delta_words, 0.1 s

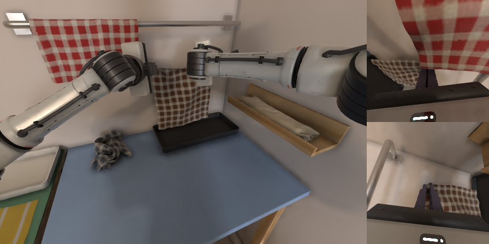R 90 140 649, 20 20 96, 9 97 -23, 11. L -104 141 570, 11 22 97, -9 -97 23, 2. Base. Head 0 32. Camera 427, 0 53 85, 100 0 0

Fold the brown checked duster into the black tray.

R right 1 down 2 near 1 close 6 L right 1 down 2 near 2 tipaway 0 close 2 B500500500 E500500
